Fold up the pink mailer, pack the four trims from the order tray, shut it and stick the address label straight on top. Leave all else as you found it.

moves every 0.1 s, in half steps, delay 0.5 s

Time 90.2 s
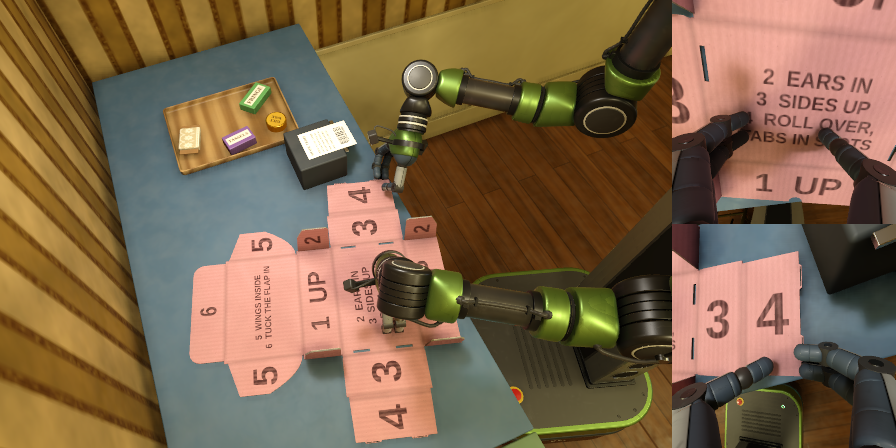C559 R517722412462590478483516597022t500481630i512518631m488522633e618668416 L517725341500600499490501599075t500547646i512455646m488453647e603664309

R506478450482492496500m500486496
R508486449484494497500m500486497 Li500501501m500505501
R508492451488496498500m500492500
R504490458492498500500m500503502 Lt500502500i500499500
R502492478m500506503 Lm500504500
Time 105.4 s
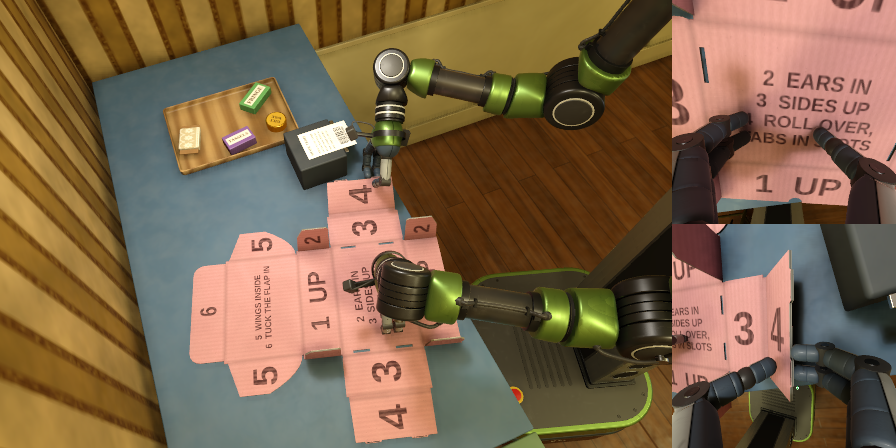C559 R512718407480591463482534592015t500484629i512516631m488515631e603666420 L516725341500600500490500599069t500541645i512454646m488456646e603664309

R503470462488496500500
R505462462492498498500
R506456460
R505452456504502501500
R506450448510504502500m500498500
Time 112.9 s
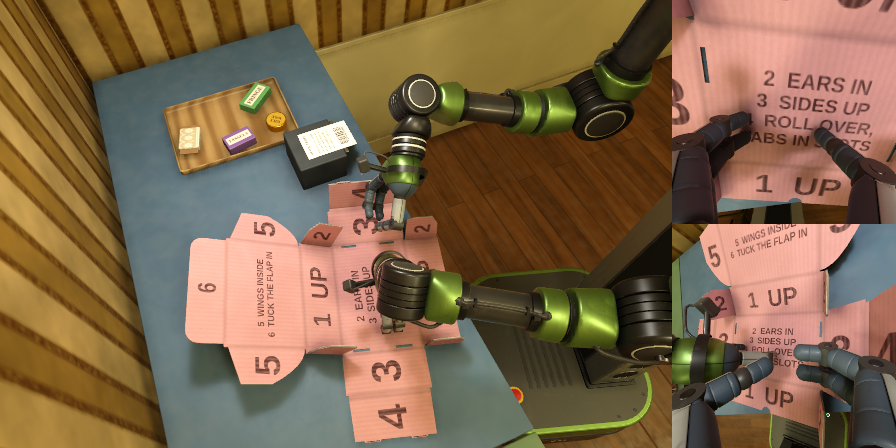C559 R519698370472586459479537591020t500481629i512518630m488519631e615668414 L517725341500600500490500599070t500542645i512454646m488456646e603664309

R593514514495496462500
R564510509497498475500
hold
R508502500
R500500500
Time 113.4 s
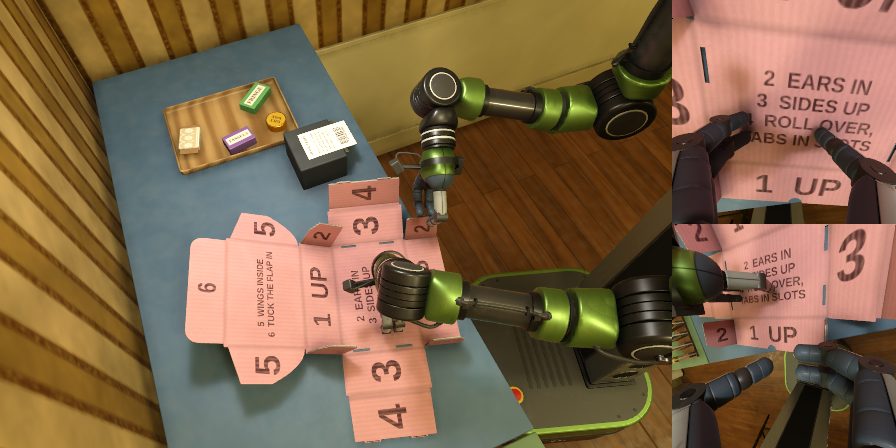C559 R541701374499589455489545589020t500481629i512518630m488518631e625668415 L516725341500600500490500599070t500542645i512454646m488456646e603664309

hold
R500502500
R506518499
R512536500
R516552499
R516562499
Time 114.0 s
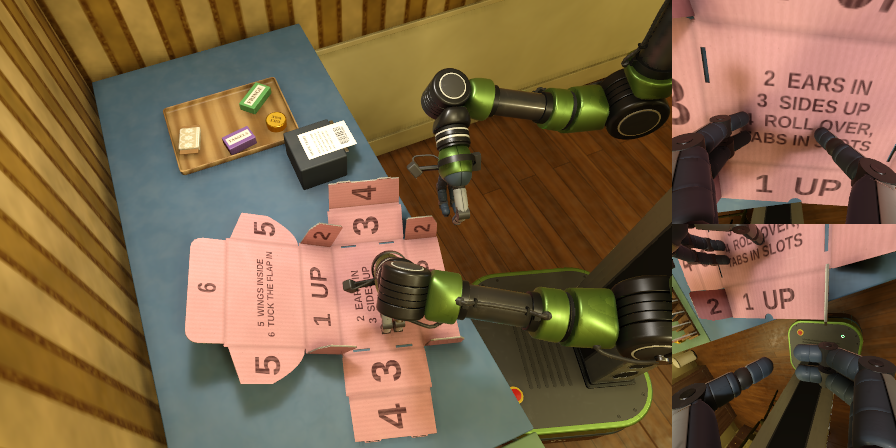C559 R549702375509588453493547588020t500481629i512518630m488518631e629668415 L516725341500600500490500599070t500543645i512454646m488456646e603664309

R510562500
R504556501
R492538498
R484518497
R480500498
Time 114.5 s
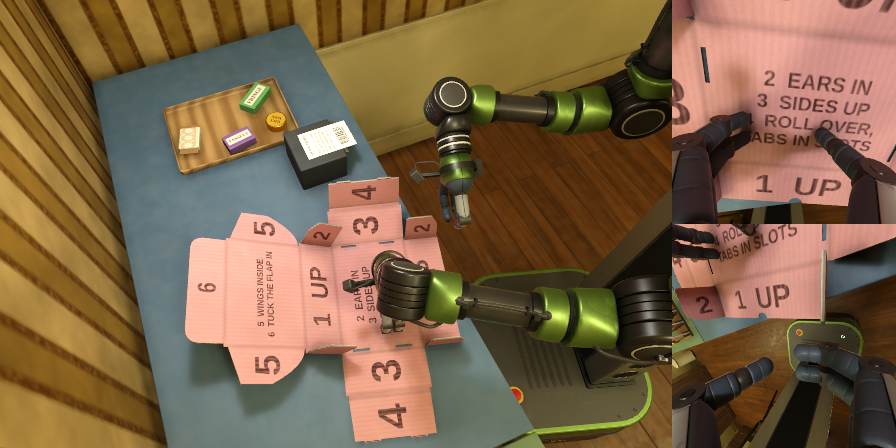C559 R552710375509588453493547588020t500481629i512518630m488518631e631668415 L516725341500600500490500599070t500543645i512455646m488456646e603664309

R482490498
R480482496502502500500
R476476495504500501500
R469470494506500499500
R460468494506500499500
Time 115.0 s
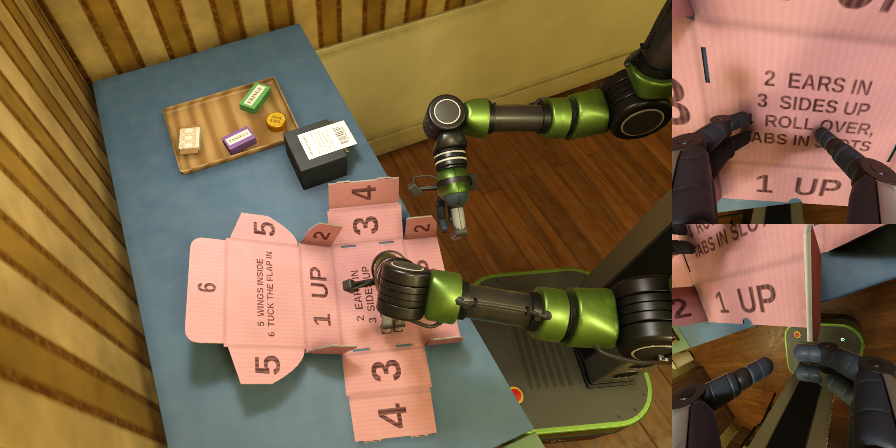C559 R550718375509588453493547588020t500481629i512518630m488518631e629668415 L516725341500600500490500599070t500543645i512455646m488456646e603664309

R449468492508500500500
R441470488511500498500i500500501
R436478485511498494500i500501501
R434486485512498492500
R431496486512498490500
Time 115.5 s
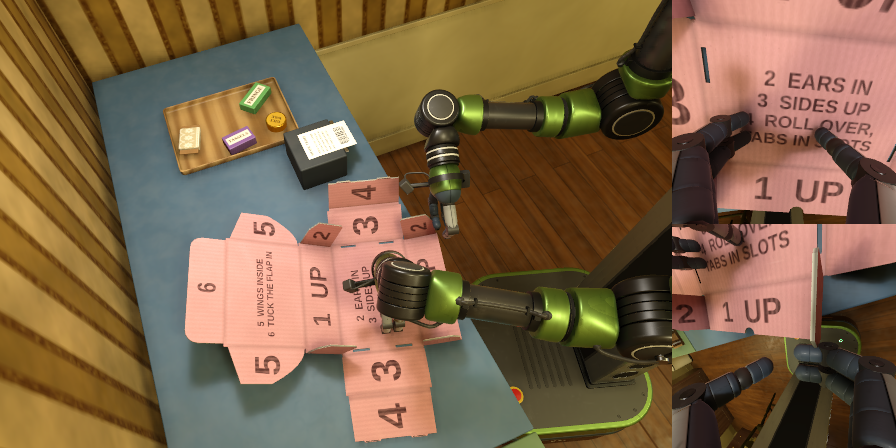C559 R545713374509589456494545589020t500481629i512518630m488518631e625668415 L516725341499600500490500599070t500543645i512455646m488457646e603664309

R433504487512498490500
R439512490511498488500i500503502
R447518491509498485500
R456520493507498487500
R468520496506498491500i500503502
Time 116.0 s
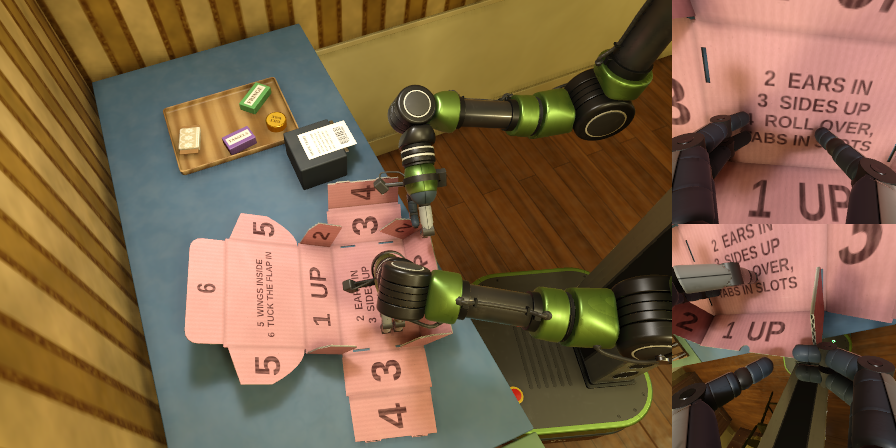C559 R532708371513592464496537593019t500481629i512517630m488518631e609667414 L516725341499600500489500599070t500543645i512455646m488457646e603664309

R482516498i500503502
hold
Ri500505503
hold
hold
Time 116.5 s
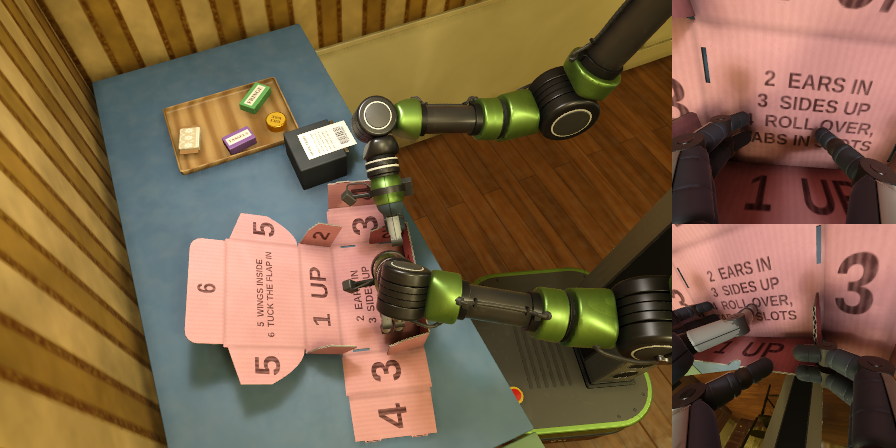C559 R521711370522593470497531595019t500481629i512517630m488518631e594664412 L516725341500600500490500599070t500543645i512455646m488457646e603664309

Ri500506504
Ri500507504
hold
L507510497t500497498i500502501m500503499
Ri500508504 L507486495t500489497i500509500m500509498
L506454491t500480494i500515499m500516497
L503410486501500504500t500477493i500518498m500518496
Ri500508505 L502392478500500512500t500484494i500514498m500513496
Ri500508505 L501412465497500524500t500511495i500494494m500493494
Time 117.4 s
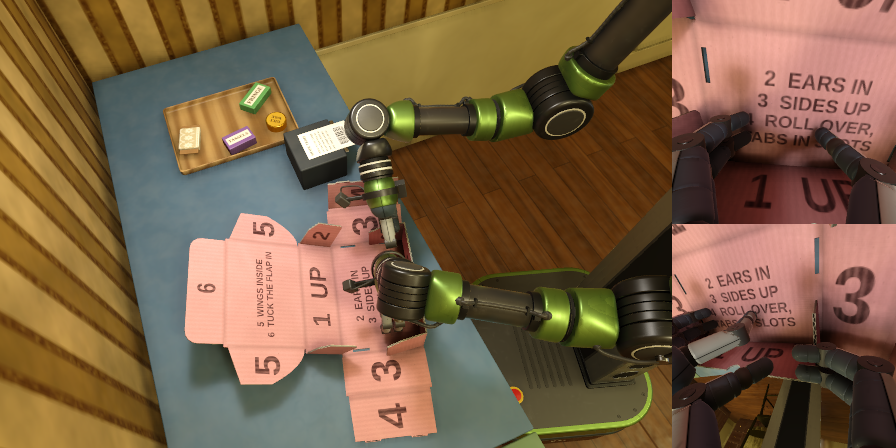C559 R520711370522593472497530595019t500481629i512516630m488518631e592664412 L516725341499600500490500599070t500543645i512455646m488457646e603664309

L496444456497500536500t500514494i500497486m500495489
Ri500508505 L496470450496500542500t500510492i500497487
L496482450495500544500t500503494i500497494m500498494
Ri500509505 L494494450493500544500t500498496i500500496m500500497
L496500467496500532500t500494497i500503497m500503498
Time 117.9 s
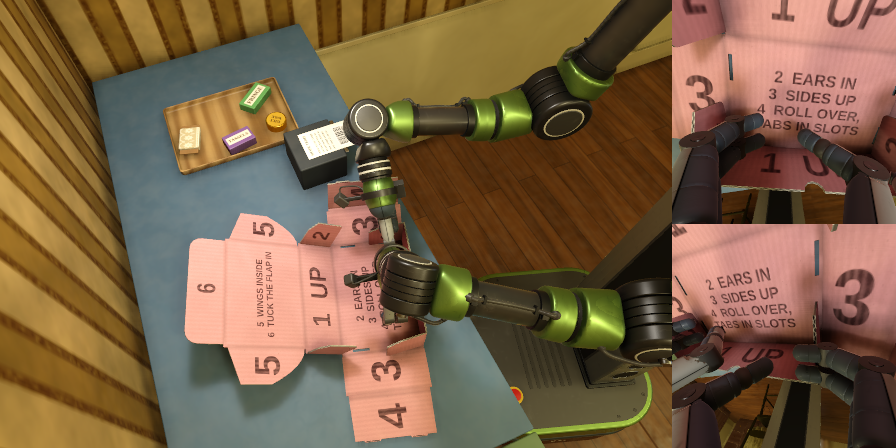C559 R519711370522593472497530595020t500481629i512517630m488518631e593664412 L517711338495600500490500599028t500520638i512473645m488476641e607665308

L497502483t500499499i500499499m500499499
Li500501500m500499500
L500500500t500502501m500499501
Li500501500
R502500500500500500500
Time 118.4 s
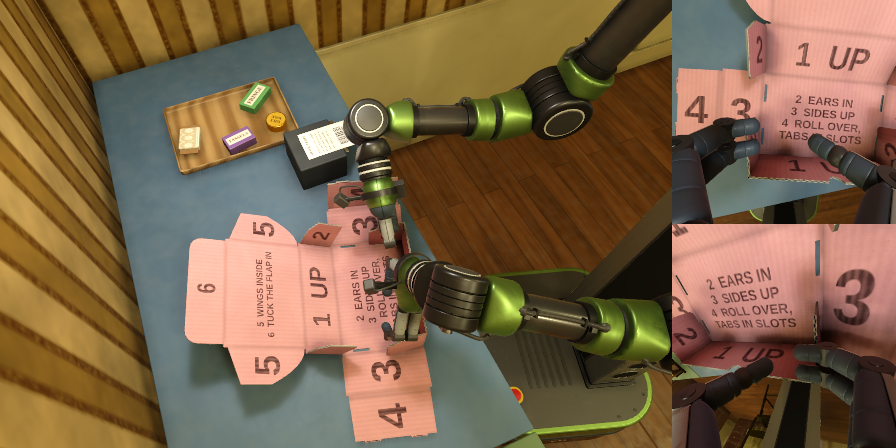C559 R519711369521593472497530595020t500481629i512518631m488518631e592664412 L515705328465594497490500600046t500532630i512469632m488470631e622668305

L500498500
hold
Ri500506502
Ri500505501
R504506503i500504501 L502500500500500502500
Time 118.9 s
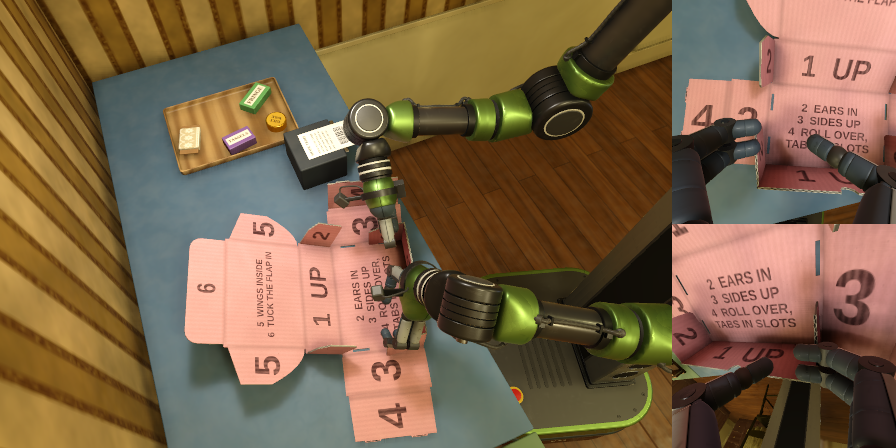C559 R519711369521594472497529596020t500481629i512518631m488518631e592664412 L514705326461592496490500600044t500531629i512470631m488470631e623668305

R507512504496500497500 L501500494498500508500
R511516504497500495500i500502501 L499504484499500516500
R511516504i500502501 L496512467497500528500
Ri500502502 L490522459497500536500
Ri500503502 L479538463496500540500
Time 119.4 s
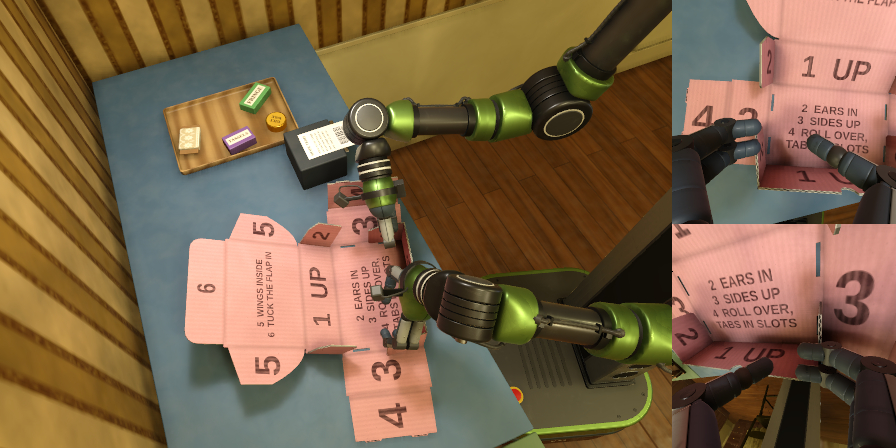C559 R519710369521594472497529596022t500481629i512521633m488518631e592664412 L514705326461592496490500599044t500531629i512470631m488470631e623668305

L469552473496500540500
Ri500504503 L462566484497498538500
L463568493495498534500
L471562494497498524500
Ri500505504 L480552498497500514500
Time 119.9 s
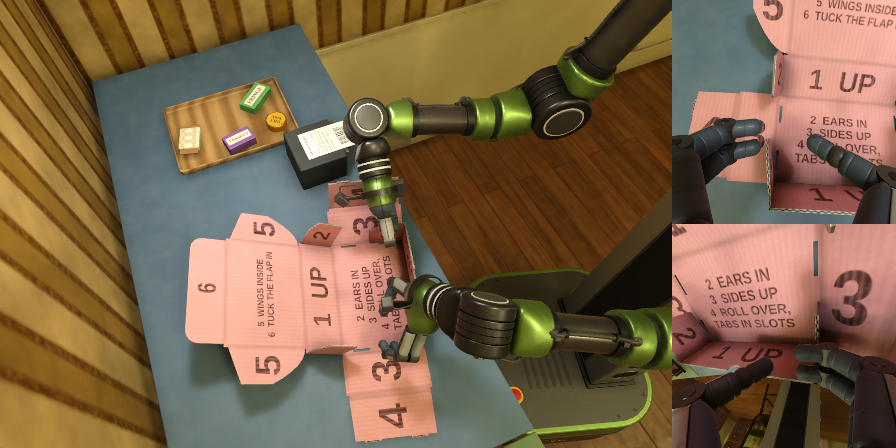C559 R519711370522593472497530595020t500481629i512518630m488518631e592664412 L512708320443582495490500600044t500531629i512470631m488470631e631668305

L488544498
Ri500505505 L492536500
L496522499
L500516500
Ri500506505
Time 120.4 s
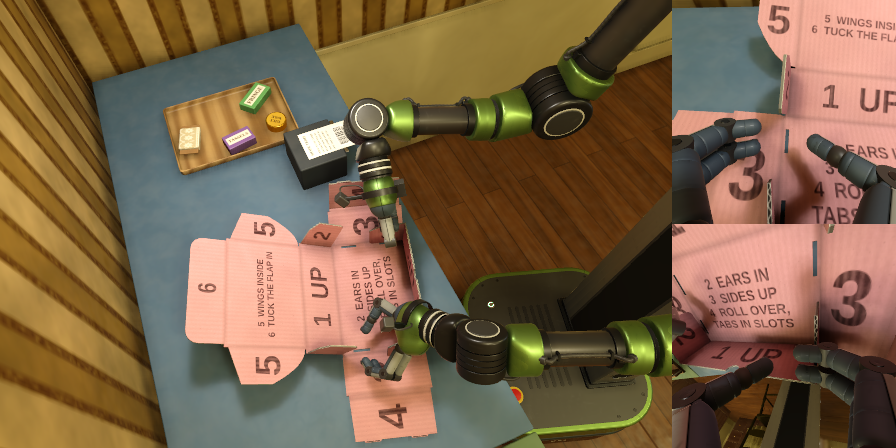C559 R519711370522593472497530595020t500481629i512517629m488518631e592664412 L504721318427567492490500599044t500531629i512470631m488470631e632668305

hold
hold
R502488498
R496464497i500507504
R478440498495500505500
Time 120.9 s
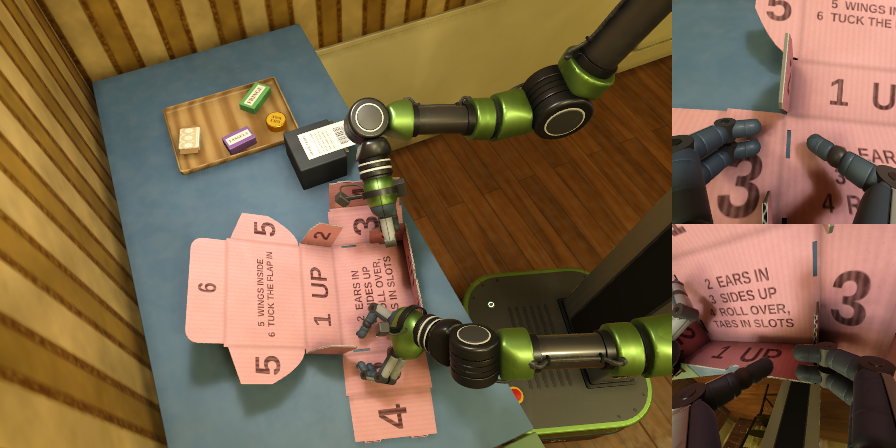C559 R519711370522593472497530595019t500481629i512517630m488518631e592663412 L503725318427568492489500599044t500531629i512470631m488470631e629668305

R458432498493500513500i500499498
R437450498493500525500i500496497
R421476497491500535500i500495497
R413494497490500541500i500497498
R407500498489500543500
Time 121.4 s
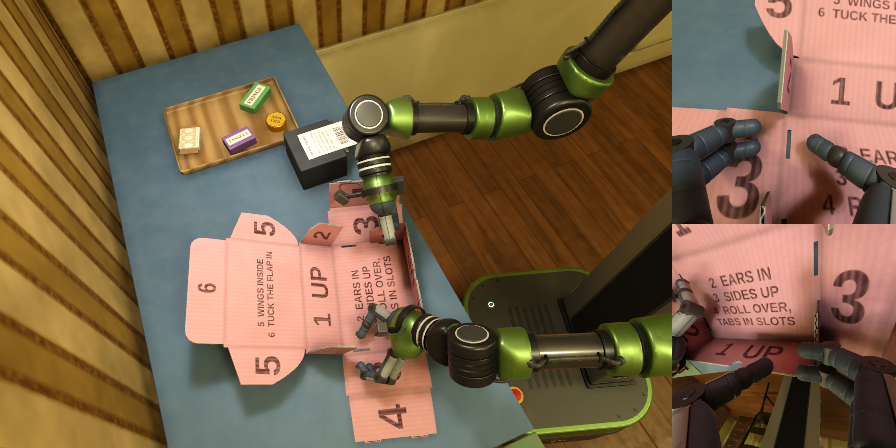C559 R518706370522593471497531595022t500481629i512523634m488518631e591663412 L502725318428569492489501599044t500531629i512470631m488470631e629668305

R407502496489500543500
R407502496489498543500
R409502496489498543500
R409504496489500543500
R417516496490500539500
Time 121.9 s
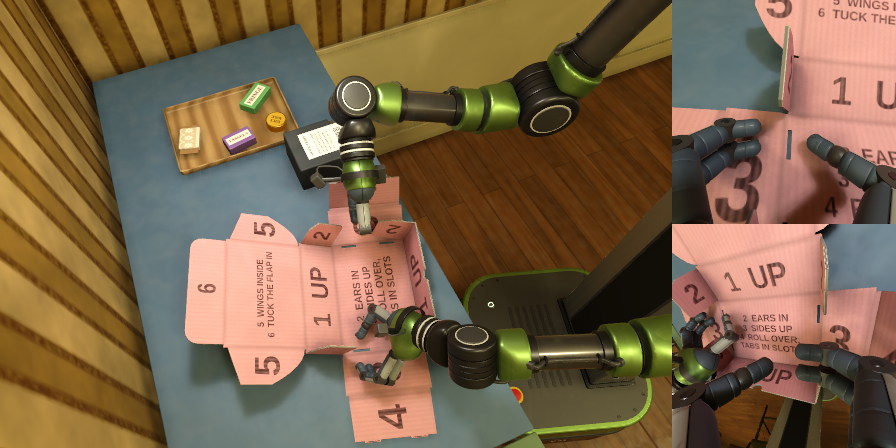C559 R500700369499593464488535593020t500481629i512519631m488518631e585661412 L502726317427568492489501599044t500531629i512470631m488470631e629668305

R429528496492500531500 Lm500499500
R451544498494500519500
R472552498
R496542499
R515524499502502502500
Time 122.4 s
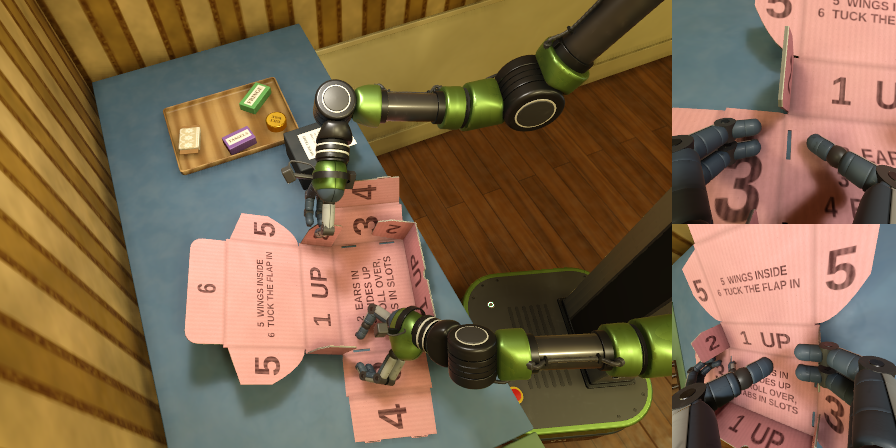C559 R479701368471585457476537590020t500481629i512518631m488518631e578657412 L502726317427568492489501599044t500531629i512470631m488470631e629668305

R541502500504502503500
R560488498507504505500
R570482498506504509500
R570484496506504511500
R567492499504504511500
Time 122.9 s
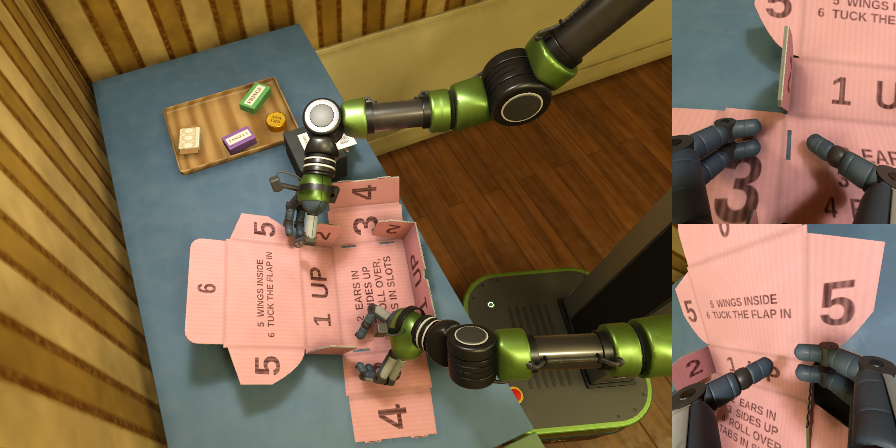C559 R473710368463581455473537589020t500481629i512518631m488518631e574655413 L502726318427568492489501599044t500531629i512470631m488470630e629668305

R566500499504502511500 Lm500499501
R561510502504502513500
R555516503503502515500
R544524503501504515500
R532522502502504513500
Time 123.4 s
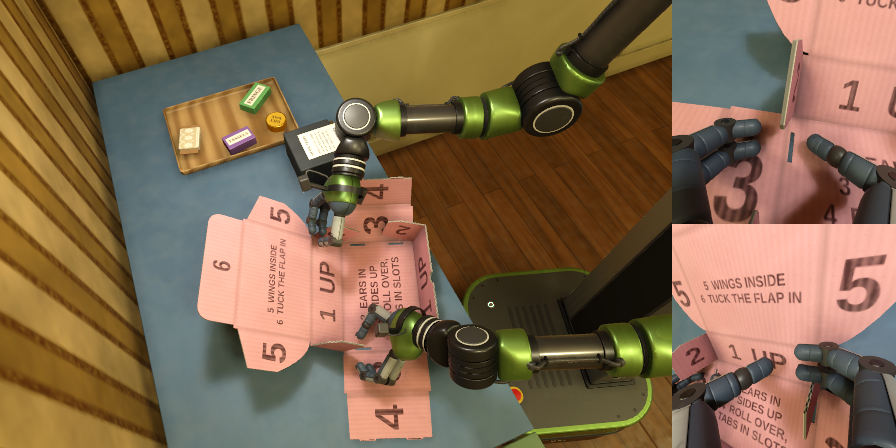C559 R486707367457581460473531591020t500481629i512518631m488518631e592663413 L503726318427567492490501599044t500531629i512470631m488470630e629668305

R518514502 Lm500499502
hold
hold
hold
R496474501t500491501i500508500m500510500
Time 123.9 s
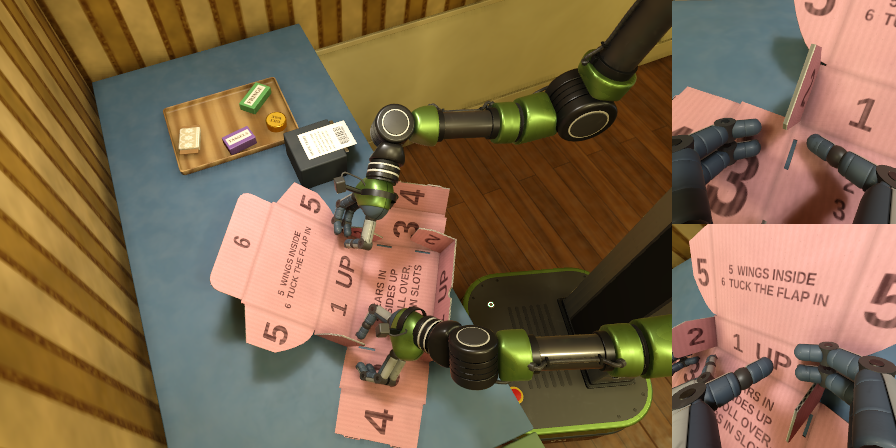C559 R497710368448577463472526592020t500481629i512518631m488518631e607667413 L503726318426567492490500599044t500531629i512470631m488470630e630668305

R494446501t500483505i500517504m500520504
R501432496502508492500t500476515i500524515m500531515
R514440491504516482500t500479515i500518514m500519514 Lm500498502
R529458485507522475500i500510509m500508509
R538474481508524471500i500506504m500501504
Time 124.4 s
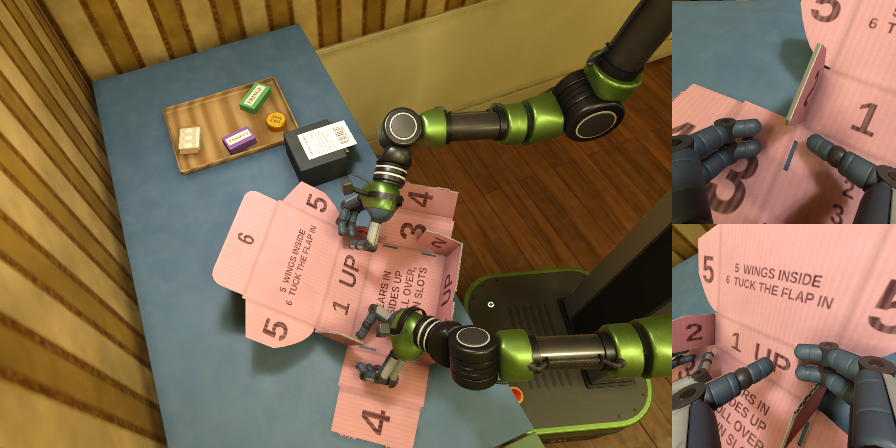C559 R498710368447576463472525593023t500480629i512519631m488519631e608667414 L503726318426567492490501599043t500531629i512470631m488470630e630668305

R543484480508526471500m500501502
R543488480508526469500i500503501
R543488480508526469500
R543488480508526469500
R545490480509526467500
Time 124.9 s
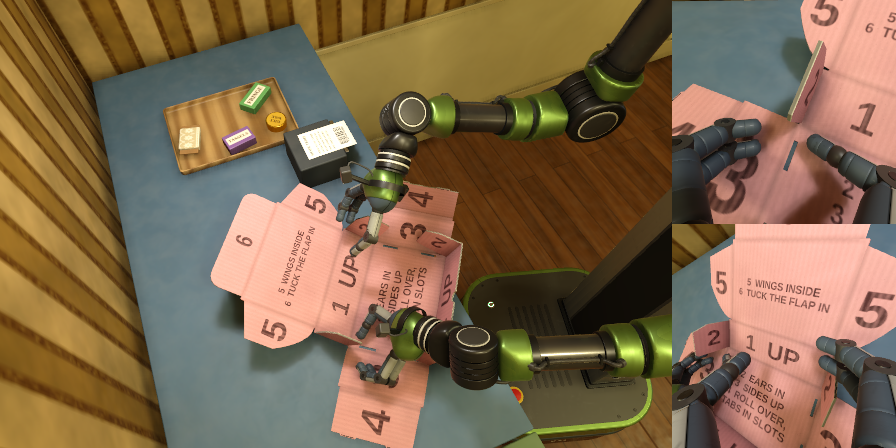C559 R501699366454584472486525596074t500453645i512543646m488545645e609667413 L503726318426567492490501599044t500531629i512470631m488470631e630668305

R545496478509524467500
R549516477511518465500 Lm500497501
R552538474513514464500
R552562474515508464500
R547580477514504468500
